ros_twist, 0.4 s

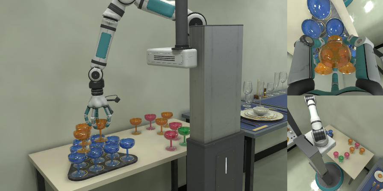R 295 428 975, -1 -1 -100, -4 100 -1, 79, tips 0 -48 146, 45 -15 146, 28 39 146, -28 38 146, -46 -15 146. Base. Camera -978 1059 1398, 80 -57 -20, -59 -81 -3

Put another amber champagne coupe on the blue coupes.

twist: {linear: {x: 0.000, y: 0.001, z: -0.014}, angular: {x: 0.00, y: 0.00, z: 0.00}}
gripper: {position: 0.064}
thumb: {thumb_x: 0.000, thumb_y: 0.000, thumb_z: 0.000}
index: {index_x: 0.000, index_y: 0.000, index_z: 0.000}
middle: {middle_x: 0.003, middle_y: -0.001, middle_z: -0.001}
ring: {ring_x: 0.000, ring_y: 0.000, ring_z: 0.000}
little: {little_x: 0.000, little_y: 0.000, little_z: 0.000}
cmd_vel: {linear: {x: 0.000, y: 0.000}, angular: {z: 0.000}}
